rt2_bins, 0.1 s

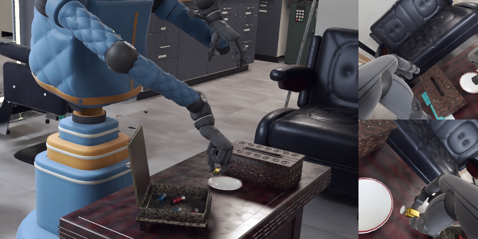R 603 -51 91, -2 -16 -99, 100 0 -2, 4, tips 16 32 123, 25 61 125, 6 45 63, -13 42 57. L 479 164 394, 0 0 -100, -100 0 0, 96, tips 17 13 122, 29 -106 123, 6 -107 125, -18 -107 121. Camera 1401 -1458 710, -54 80 -28, 82 57 5

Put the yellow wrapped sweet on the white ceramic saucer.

0 127 143 121 127 128 135 255 128 129 128 128 127 128 128 128 128 128 128 128 128 128 128 128 128 128 0 128 128 128 128 128 128 128 128 128 128 128 128
